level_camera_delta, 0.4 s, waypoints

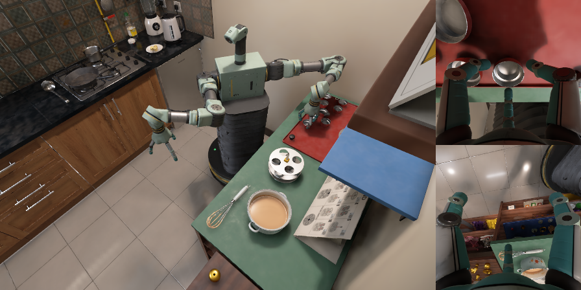R -320 881 708, 0 100 0, 98 0 18, 142, tips 0 -82 147, 71 41 147, -71 41 147. L 502 1028 1002, 0 100 0, -19 0 -98, 70, tips 0 43 146, 37 -21 147, -37 -21 146. Base. Camera 1069, -5 77 63, 100 6 0

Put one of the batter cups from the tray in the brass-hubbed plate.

R500500500 L500502500500500500489t500494500i495504500m505503500 B500500500
